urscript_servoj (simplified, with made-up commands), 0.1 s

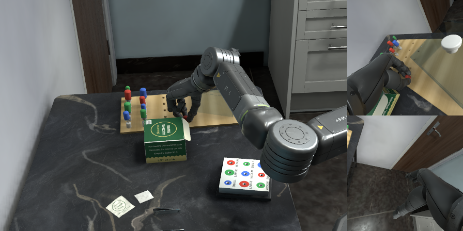R joints 152 39 -83 98 -89 97 -121, 565 -148 237, 0 0 -100, 100 0 0, 96, tips 15 -12 123, 21 106 124, 4 106 125, -13 107 122, -28 104 102. L joints 126 65 -88 109 73 -68 40, 625 293 27, 5 0 -100, -99 11 -5, 6, tips 14 -35 125, 25 -54 126, 7 -57 127, -10 -40 66, -21 -39 60. Torso joints 42. Camera 63 1330 796, 42 -73 -55, -88 -47 -5
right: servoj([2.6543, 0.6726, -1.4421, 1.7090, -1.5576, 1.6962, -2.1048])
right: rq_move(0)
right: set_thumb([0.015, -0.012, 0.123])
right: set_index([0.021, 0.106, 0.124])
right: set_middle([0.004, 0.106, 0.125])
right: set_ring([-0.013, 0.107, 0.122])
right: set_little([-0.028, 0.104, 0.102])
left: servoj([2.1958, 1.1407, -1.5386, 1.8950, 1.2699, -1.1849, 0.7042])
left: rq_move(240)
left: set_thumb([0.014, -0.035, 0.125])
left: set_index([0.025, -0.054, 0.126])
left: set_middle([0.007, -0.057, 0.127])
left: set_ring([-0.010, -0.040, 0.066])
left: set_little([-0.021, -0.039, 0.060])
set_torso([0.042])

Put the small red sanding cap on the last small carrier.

left: servoj([2.1952, 1.1410, -1.5394, 1.8961, 1.2707, -1.1860, 0.7046])
left: rq_move(255)
left: set_thumb([0.016, -0.043, 0.122])
left: set_index([0.023, -0.051, 0.124])
left: set_middle([0.006, -0.053, 0.124])
left: set_ring([-0.010, -0.040, 0.064])
left: set_little([-0.021, -0.040, 0.058])
